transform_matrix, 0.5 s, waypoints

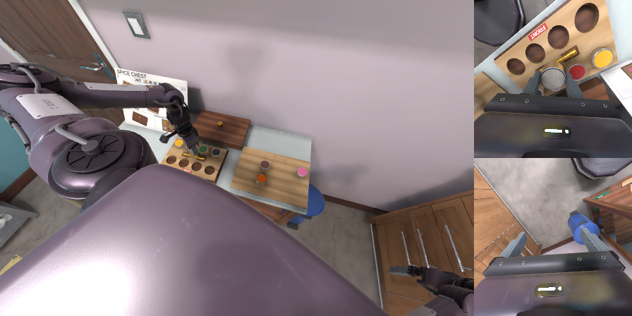R 395 -428 104, 0 0 -100, 0 100 0, 110. L 299 484 108, 0 0 -100, 23 97 0, 49. Base. Head 40 58. Camera 106 46 726, 40 33 -85, 64 -77 0
right matrix: -1.000 0.000 -0.002 0.395 0.000 1.000 -0.001 -0.428 0.002 -0.001 -1.000 0.104; gripper: 0.110
left matrix: -0.972 0.234 0.001 0.299 0.234 0.972 0.001 0.484 -0.001 0.001 -1.000 0.108; gripper: 0.049
base: 0.000 0.000 0.000
head: 0.697 1.021

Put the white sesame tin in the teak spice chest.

right matrix: -1.000 0.001 0.002 0.395 0.001 1.000 -0.005 -0.429 -0.002 -0.005 -1.000 0.104
left matrix: -0.972 0.237 -0.002 0.216 0.237 0.972 0.001 0.561 0.002 0.000 -1.000 0.099; gripper: 0.039
head: 0.689 1.021
